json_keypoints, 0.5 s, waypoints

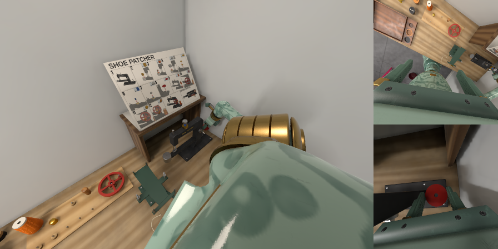R 287 -673 876, 44 -6 -90, -15 -99 -1, 53. L 410 38 1367, 0 0 -100, 0 -100 0, 110. Base. Head -60 42. Camera 86 -73 1449, 37 -64 -67, -87 -50 0
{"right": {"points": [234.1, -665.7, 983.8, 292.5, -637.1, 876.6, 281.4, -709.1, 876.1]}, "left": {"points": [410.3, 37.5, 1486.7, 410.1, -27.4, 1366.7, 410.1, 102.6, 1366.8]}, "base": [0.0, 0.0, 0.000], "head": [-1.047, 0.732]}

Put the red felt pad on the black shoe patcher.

{"right": {"points": [250.2, -669.6, 965.6, 307.8, -645.3, 858.4, 298.9, -707.6, 858.0]}, "left": {"points": [410.0, 38.0, 1486.8, 409.9, -26.9, 1366.8, 409.8, 103.1, 1366.9]}, "base": [0.0, 0.1, 0.000]}
